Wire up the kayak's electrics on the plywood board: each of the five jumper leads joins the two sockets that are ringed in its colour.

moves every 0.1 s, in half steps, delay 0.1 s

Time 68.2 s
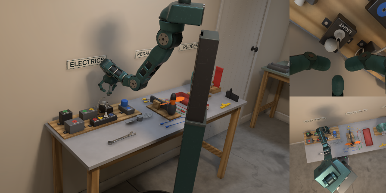C524 R457705710479597515432497426024t500479637i518510636m482510637e509658649

R486470476513542540500
R482470471510542538500
R481474470506536534500
R481478473504526525500
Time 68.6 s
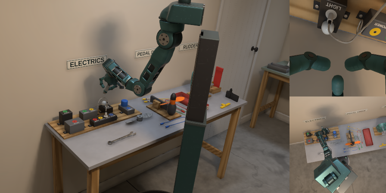C524 R453697705458584536415477453024t500479637i518510636m482510637e515663640

R489488484502514515500
hold
hold
hold
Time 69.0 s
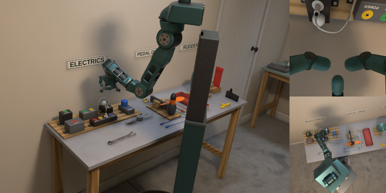C524 R451694702454579541413470461024t500479637i518510636m482510637e516663639

hold
B497500504
B492500512
B487500522
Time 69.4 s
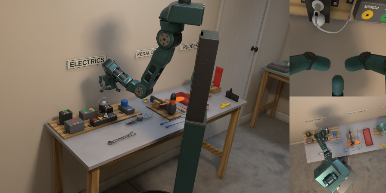C524 R451695702454579541413470460024t500479637i518510636m482510637e516663638

R504498498 B482499532
B476499540
R502498497 B471499547
B467498553
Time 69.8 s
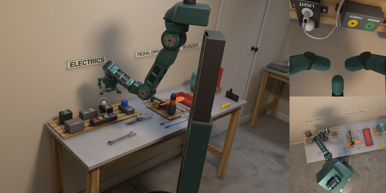C524 R451695688450579536418470451024t500479637i518510636m482510637e525663631

B463498561
B459498565
R501498498 B456497570
B454497576
